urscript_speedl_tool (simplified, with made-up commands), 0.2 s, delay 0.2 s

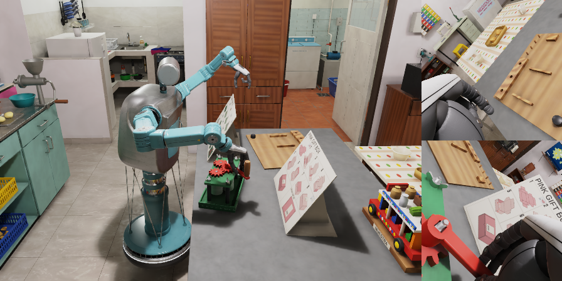R 118 692 1241, 15 98 -10, 87 -8 48, 12, tips 15 31 124, 25 57 126, 7 58 125. L 193 540 2019, 0 100 -1, -98 0 21, 42, tips 15 -8 124, 15 -86 126, 6 -44 74. Base. Camera 854, 0 41 91, 100 1 0

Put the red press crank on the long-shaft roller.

right: speedl(in_tool([0.000, 0.000, 0.000, 0.00, 0.00, 0.00]), a=5)
right: rq_move(218)
right: set_thumb([-0.012, -0.054, 0.016])
right: set_index([0.005, 0.035, 0.010])
right: set_middle([0.002, 0.031, 0.010])
left: speedl(in_tool([0.000, 0.000, 0.000, 0.00, 0.00, 0.00]), a=5)
left: rq_move(145)
left: set_thumb([0.000, 0.000, 0.000])
left: set_index([0.000, 0.000, 0.000])
left: set_middle([0.000, 0.000, 0.000])
set_base([0.000, 0.000, 0.00])
